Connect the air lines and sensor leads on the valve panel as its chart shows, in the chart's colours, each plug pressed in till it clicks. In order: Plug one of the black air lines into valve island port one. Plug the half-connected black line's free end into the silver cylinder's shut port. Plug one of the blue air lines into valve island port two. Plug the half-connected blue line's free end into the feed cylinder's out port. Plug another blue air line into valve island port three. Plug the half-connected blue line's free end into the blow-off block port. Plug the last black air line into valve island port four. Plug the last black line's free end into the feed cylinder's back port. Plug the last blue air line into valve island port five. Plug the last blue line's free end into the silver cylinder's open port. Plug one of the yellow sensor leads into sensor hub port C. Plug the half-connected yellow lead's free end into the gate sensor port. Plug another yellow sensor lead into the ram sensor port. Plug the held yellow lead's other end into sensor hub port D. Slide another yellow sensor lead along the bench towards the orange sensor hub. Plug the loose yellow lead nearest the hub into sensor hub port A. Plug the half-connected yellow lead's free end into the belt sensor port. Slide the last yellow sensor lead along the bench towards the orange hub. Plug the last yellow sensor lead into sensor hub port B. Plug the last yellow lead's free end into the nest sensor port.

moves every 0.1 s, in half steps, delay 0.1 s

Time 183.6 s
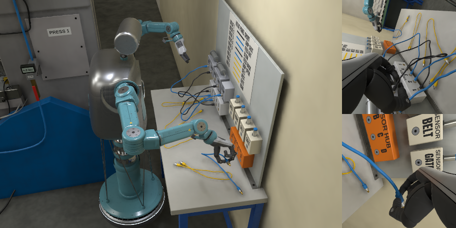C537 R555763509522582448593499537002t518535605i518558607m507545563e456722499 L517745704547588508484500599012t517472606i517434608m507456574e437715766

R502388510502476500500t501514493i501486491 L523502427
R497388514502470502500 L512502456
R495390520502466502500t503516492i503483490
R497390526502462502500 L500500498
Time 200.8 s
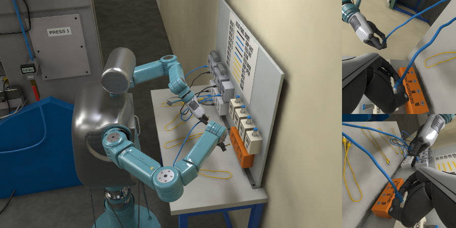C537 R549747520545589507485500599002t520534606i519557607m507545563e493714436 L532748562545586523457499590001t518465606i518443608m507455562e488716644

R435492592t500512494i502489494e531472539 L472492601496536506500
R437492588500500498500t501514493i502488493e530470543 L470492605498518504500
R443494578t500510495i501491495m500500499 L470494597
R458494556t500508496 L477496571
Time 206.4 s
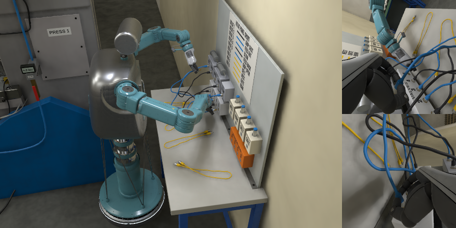C537 R551794641555583512480499598001t518535606i518557608m507545563e509735546 L528749680540591506484500599003t518466606i518443608m507454563e465723755

R502504508496492506500
R505504514494486512500
R511502514e513478529
R514500509496496504500
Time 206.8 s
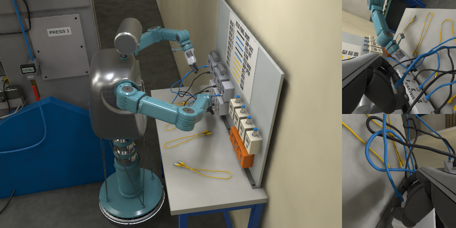C537 R552795642551585513475500597001t518535606i518557608m507545563e510733549 L528749680540591506484500599003t518466607i518443608m507454563e465723755

R516500505
R516500505
R510500502498500500500
R506500502
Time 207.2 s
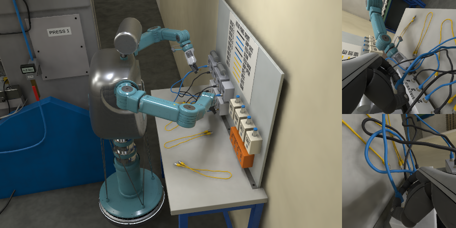C537 R555795643549586513473500596001t519535606i518557608m507545563e512732552 L528749680540591506484500599003t518466607i518443608m507454563e465722755

hold
hold
hold
R504496502502496490500
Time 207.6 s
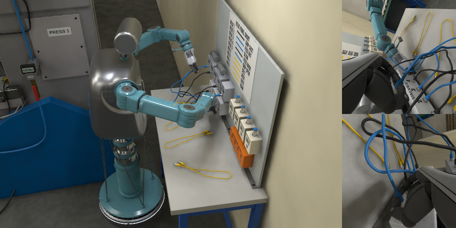C537 R555795643549586514473500596001t519535606i518557608m507545563e512732552 L528749680540591506484500599003t518466607i518443608m507454563e465722755

R506496502505494482500
R514496501505494486500
R524496501500498494500
R530496501
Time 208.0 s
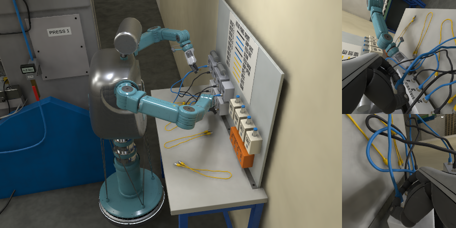C537 R556794643555581518470499595001t520535606i518557608m507545563e511733550 L528749680540591506484500599003t518466607i518443608m507454563e465722755

R534496499
R532498497
R520498495
R508496498e502490500
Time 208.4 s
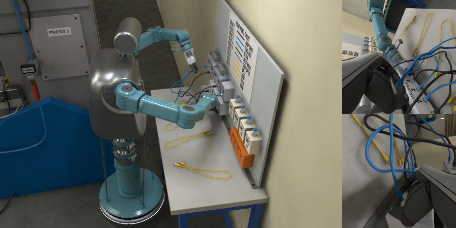C537 R558794644555581518469500595000t521536604i518558607m507545563e511734551 L528749680540591506484500599003t518466607i518443608m507454563e465722755

R496496502e502486498
R494498502e502490500
R496498502
hold
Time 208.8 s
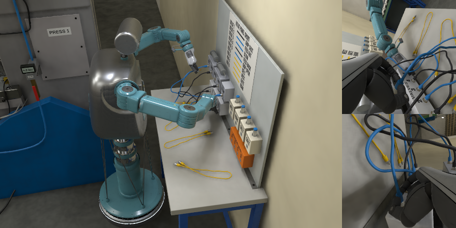C537 R557794644556581518470500595001t520536605i518558608m507545563e511732551 L528749680540591506484500599003t518466607i518443608m507454563e465723755

hold
R500500502t500517491 L519512481500504492500
R498496502t500513494i503487492m500499502 L537524463503506484500
R480480497t498501500i500499498m500498507 L552532456503506482500
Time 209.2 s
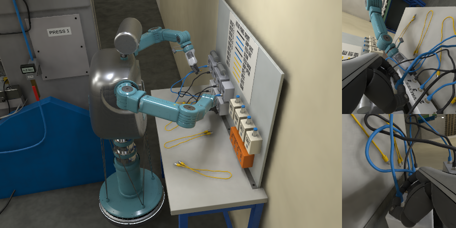C537 R557794644556581518470500595001t520536605i518557608m507545563e511732551 L531751678544590506486500599003t518466607i518443608m507454563e466723755

R462458491t498494501i499507499m500499507 L557532462503506482500t501490496i502510494
R455442466t499493501i499508499m499499508 L557528478t501489494i502512492
R466436439t499493502i499509501m499499506 L550522496500502494500t502487493i503513491
R481440419t499497500i499504501m500500505 L534514501
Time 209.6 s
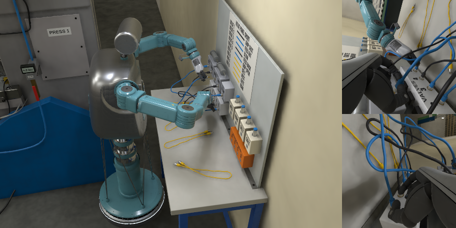C537 R551786639556581518470500595009t518529607i518565607m506543572e510728545 L543757672552585506489500599002t518466606i524444608m507454563e473727748

R487442413t500499499i500501500m500501503 Lt502491496i497511493
R487440413i500499500m500501500e451466424 Lt501493497i500508495
R487434419500502502500 Lt501493497
R488422440500504504500
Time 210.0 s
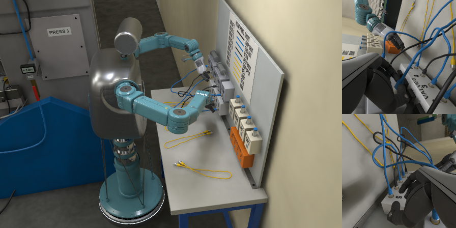C537 R548774622557581517470501595013t517528606i517567608m506544575e501722530 L546758672553585506489500599002t519466606i518443608m507454563e475728747

R487410462498508508500
R483402483498510508500 L500500502
R470404497498512508500e488452494
R446422506498512510500
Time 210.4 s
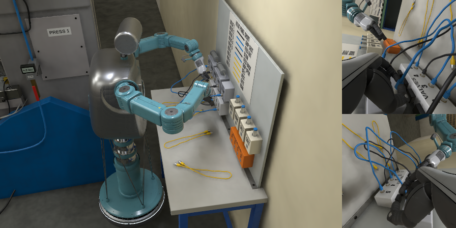C537 R544756615554583514476500597013t517528606i517567608m506544575e495715522 L546758672553585506489500599002t519466606i518443608m507454563e475728747

R426444507498512510500
R420466509498510506500
R430478507500506504500
R458488504500504504500
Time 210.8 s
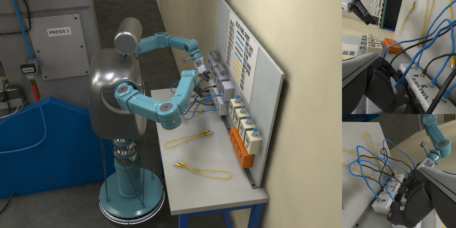C537 R530745616551586508483500599013t517528606i517567608m506544575e492707521 L546758672553585506489500599002t519466606i518443608m507454563e475728747

hold
hold
hold
hold
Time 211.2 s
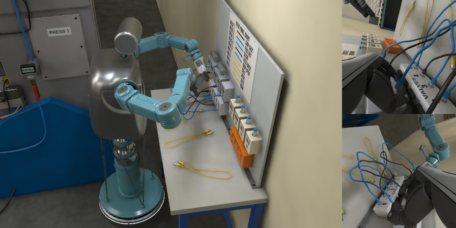C537 R526744617549587508485500599013t517528606i517567608m506544575e491706520 L546758672553585506489500599002t519466606i518443608m507454563e475728747

hold
hold
L500500498
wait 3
L502500500500502506500
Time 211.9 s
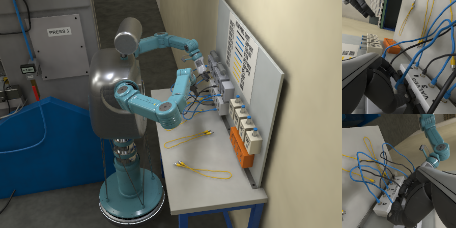C537 R526744617549587508485500599013t517528606i517567608m506544575e491706520 L546758672553585506489500599002t519466606i518443608m507454563e475728747

L502500498499504514500
L504500496497504520500
L504500496497506524500
L504500498499506522500
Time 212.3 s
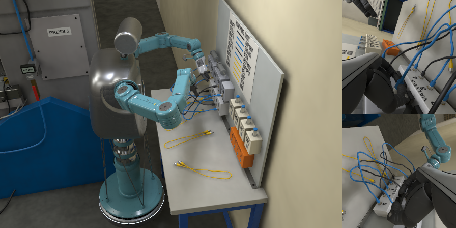C537 R526744617549587508485500599013t517528606i517567608m506544575e491706520 L546758671546589504491500600002t519466606i518443608m507454563e477728745

L504500498499504518500
L502500498e508490492
hold
L500500500500500500500
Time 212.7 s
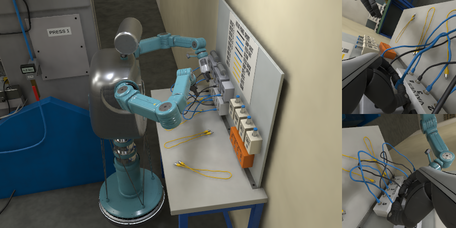C537 R526744617549587508485500599013t517528606i517567608m506544575e491706520 L546759671534594502495500600002t519466606i518443608m507454563e480727741

hold
L500500500
L502500498
L504502494
L508504492500500502500
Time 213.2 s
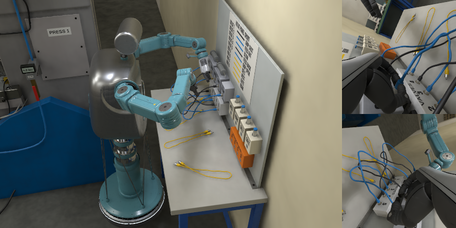C537 R526744617549587508485500599013t517528606i517567608m506544575e491707520 L546759670534594502495500600002t519466606i518443608m507454563e480726741

L512502496
L514500501
L516498503t499493497
L514500503
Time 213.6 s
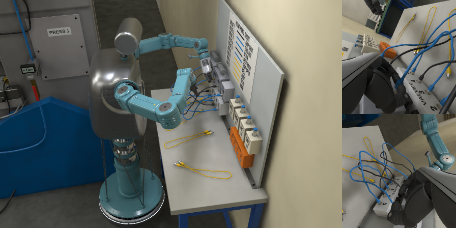C537 R526744617549587508485500599013t517528606i517567608m506544575e491707520 L549759670533594502495500600002t519466606i518443608m507454563e482726739

hold
Lt499491496i502510494
Lt500489495i503512493
Lt500487494i503513492
L502500500500502500500t500485492i503515490
L504500502500506500500t501483491i504517489
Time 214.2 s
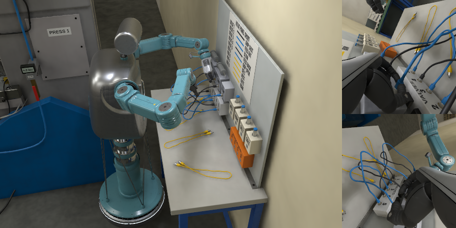C537 R526744617549587508485500599013t517528606i517567608m506544575e491707520 L550759670533594502495500600002t519466606i518443608m507454563e482726738

L506500504500510500500
R500500500 L512500506500508500500t500483491
L520500507i504517488
L524498509
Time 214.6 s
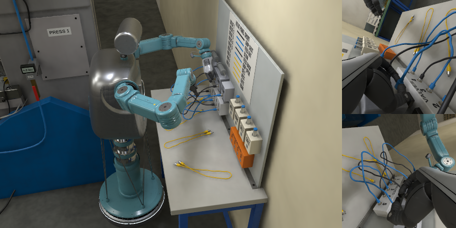C537 R526744617549587508485500599013t517528606i517567608m506544575e491707520 L551759670533594500500500600002t519466606i518443608m507454563e483727737

L526498511
L524500513
L516498513
L506498506t500483490i504517489
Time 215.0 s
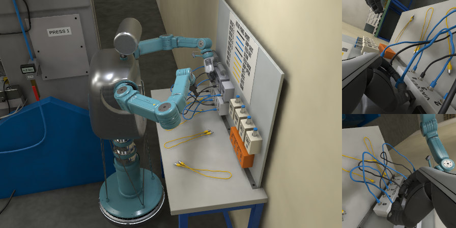C537 R526744616550587508485500599013t517528606i517567608m506544575e491707520 L552759671533594500501500600001t520465606i518443608m507454563e484727736

R504502502 L496498500
L494498500
L496498500
hold
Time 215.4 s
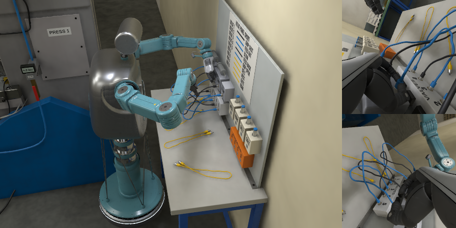C537 R526744617549587508485500599013t517528606i517567608m506544575e491707520 L552759671534594500500500600001t520465606i518442608m507454563e484727737

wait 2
L498500500t500491495i502509495
L496494502t501500500i500501500
L480472499t500501500i500499500
L460448503t500502500i500499500
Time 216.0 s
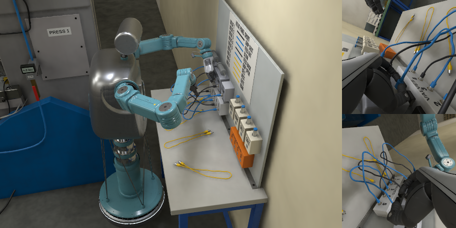C537 R526744617549587508485500599013t517528606i517567608m506544575e491707520 L552759671533594500500500600002t520466606i518442609m507454563e484727737

L443446530500498496500t500502500i500498500e460472551
L436460562500494494500t499507501i499492499m500501505
L435478586500492492500t498505501i499493499m500501506
L436488596500490492500t498503500m500500506
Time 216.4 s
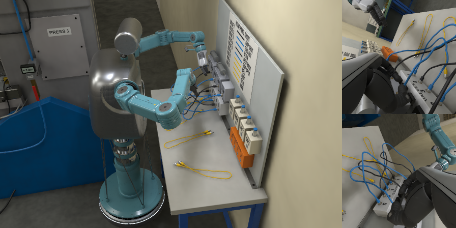C537 R526744617549587508484500599013t517528606i517567608m506544575e491707520 L542749677536593501498500600007t520469607i518439608m507455564e476722746

L438494600500490494500m500500506
L438494600500490494500m500501505
L438494600500492492500m500501504
L440494598502492492500t500501500
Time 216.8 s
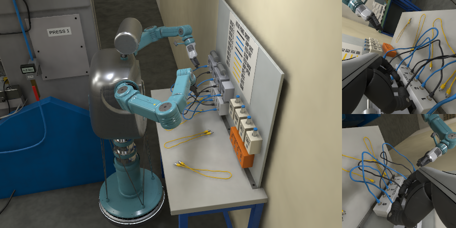C537 R526744617549587508484500599013t517528606i517567608m506544575e491707520 L529747697541591504491500600012t518472607i517434607m507456572e456723761

L447494588502492494500
L455496574500492496500
L472496545
hold
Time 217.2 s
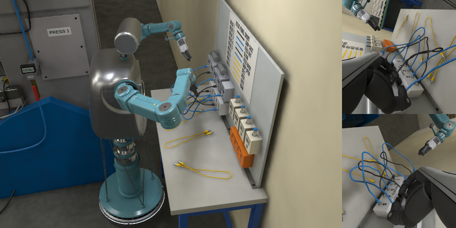C537 R526744617549587508484500599013t517528606i517567608m506544575e491707520 L518745715546588507485500599012t518472607i517434607m507456574e435723768

L500500502502500500500
hold
hold
B499498500
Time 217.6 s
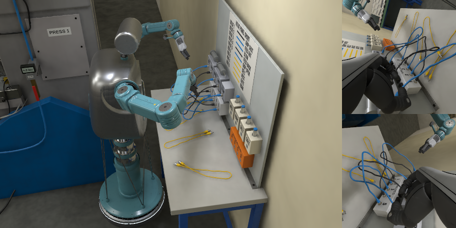C537 R526744617549587508485500599013t517528606i517567608m506544575e491707520 L517745717546588508484500599012t518472607i517434607m507456574e433722768

B498492500
B497484500
B495476500
B493468500
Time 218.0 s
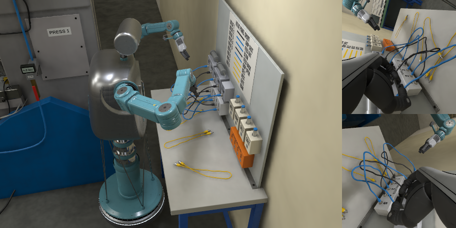C537 R526744614549587507485500599013t517528606i517567608m506544575e491706517 L516745715546588508484500599012t518472607i517434607m507456574e433722765

B491461499
B490454499
L500500496 B489448500
B488443500
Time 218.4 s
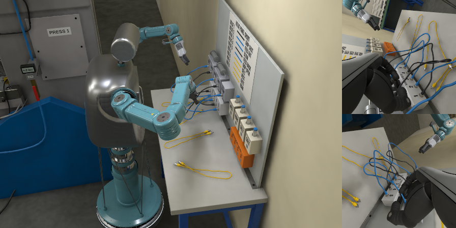C537 R525744597549587507485500599013t517528606i517567608m506544575e490706500 L515745697546588507484500599012t518472607i517434607m507456574e432722748

B487440500
B486436499
B485434499
B485432500
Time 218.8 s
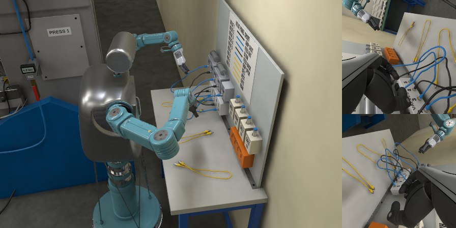C537 R523744569549587507485500599013t517528606i517567608m506544575e488707473 L514745670546588508484500599012t518472607i517434607m507456574e430722721

B485432500
B485432500
B485434499
B486437499
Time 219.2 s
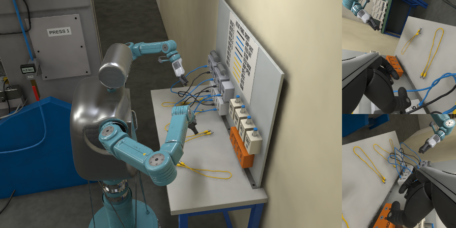C537 R521744539549587507485500599013t517528606i517567608m506544575e486707442 L512745639546588508484500599012t518472607i517434607m507456574e428722690

B487440500
B488445500
B489450500
L500500502 B491456499
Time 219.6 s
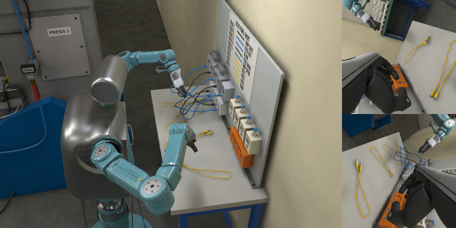C537 R519744511549587507485500599013t517528606i517567608m506544575e484707415 L510745612546588508485500599012t518472607i517434607m507456574e427722663

B492463499
B493471500
B495478500
B497486500
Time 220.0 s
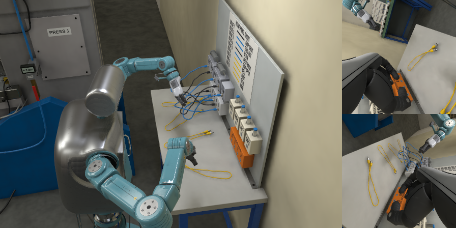C537 R518744494549587507485500599013t517528606i517567608m506544575e482707398 L509745594546588508485499599012t518472607i517434607m507456574e426722646

B499494500
hold
hold
hold
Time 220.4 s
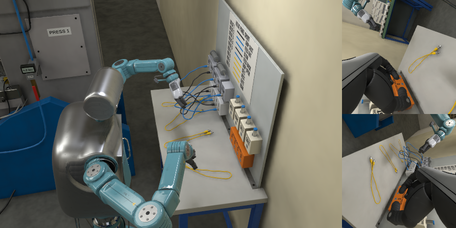C537 R518744490549587507485500599013t517528606i517567608m506544575e482707394 L509745591546588508485500599012t518472607i517434607m507456574e426722642

hold
R519500483 L499500486500482500500t500502500i500498500
R541500466 L495502472500462500500t499508501i499492500
R558500448 L493504460500448502500t498512502i498487501
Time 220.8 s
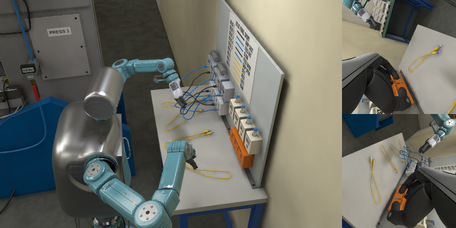C537 R519744489549587507485500599013t517528606i517567608m506544575e482707394 L509745590546588510480500598013t518473607i517433608m507456574e425722642

R566500440 L494504454498442502500t497514509i498484510
R570500439 L494504452498440500500t498514514i499483518
R572500439 L494502452498438500500t501514514i500490514
R572502439 L494502454498438500500t502509508
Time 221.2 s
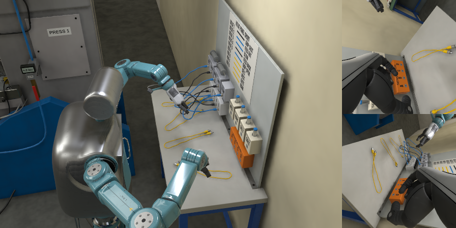C537 R532744478549587508485500599013t517528606i517567608m506544575e479711390 L507746582538589526444499583039t515489616i515413620m507456574e431722641

R570500439 L496502454498438500500t500504503i500499501
R562500446e502500502 L496502452498438502500t499501501e612482446
R550500458 L496502452498436504500t499501500e617478432
R529500475 L496502450498438506500e607458422
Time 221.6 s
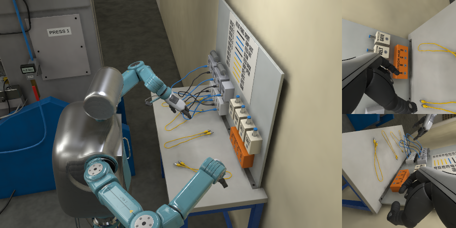C537 R546744465549587508485500599013t517528606i517567608m506544575e479713390 L505747573523589539414500551050t516498625i515408626m507456574e451721634

L494504448498438506500e591436417
L494502448498438508500e573420415
Re498496498 L492502448496438510500e559424410
R500500500 L494504448496440512500e545430412
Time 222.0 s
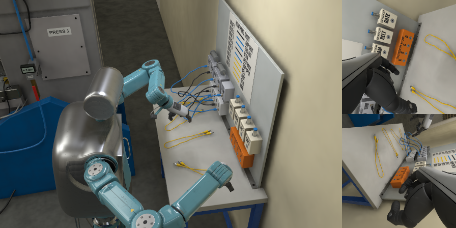C537 R550744462549587507485500599013t517528606i517567608m506544575e479712390 L503748562500590543400496509051t515499624i515408626m507456574e470709616

L494504448496440512500e531428413
L494502448494440512500e521434413
L492506448494440512500e513440414
L492518448494440512500e509450418
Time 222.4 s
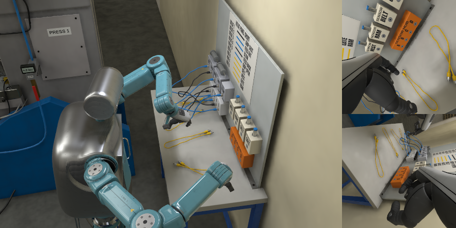C537 R550744462549587507485500599013t517528606i517567608m506544575e479712390 L501748551475590535407487466051t515499624i515408626m507456574e478694598

L494534452494442510500e509466422
L495564460496452508500e518504443
L497590472496466506500e527538461
L497606486498482504500e529554475
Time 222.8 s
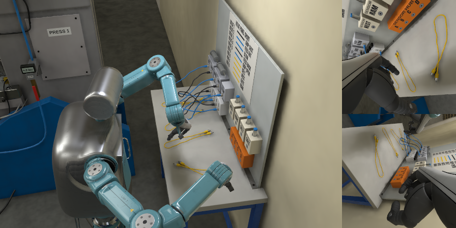C537 R550744462549587507485500599013t517528606i517567608m506544575e479712390 L499756541458589518429479433051t515499624i515408626m507456574e480688583

L498608496
L498610500
L500606500e522576493
L500596500e516566495
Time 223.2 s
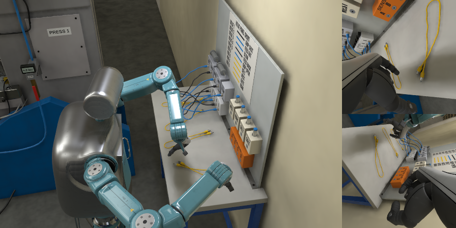C537 R550744462549587507485500599013t517528606i517567608m506544575e479712390 L498778539454588514435478427051t515499624i515408626m507456574e486700578

L500584500
L500566500
L498554500
L502546500
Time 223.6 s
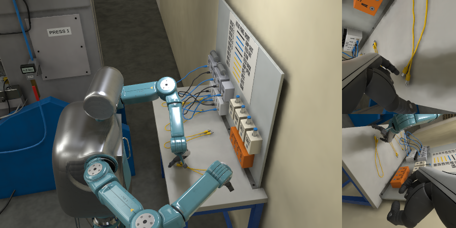C537 R550744462549587507485500599013t517528606i517567608m506544575e479712390 L498796539454588514435478428051t515499624i515408626m507456574e489713576

L502542504
L513528515e499526514
L525512527e497522530
L529492533e495504536
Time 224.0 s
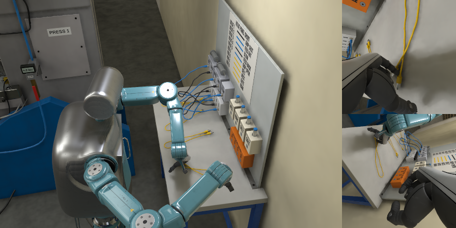C537 R550744462549587507485500599013t517528606i517567608m506544575e479712390 L499804540455588514435478428051t515499624i515408626m507456574e489719576

L525474529
L513450517
L504438504
L500454500
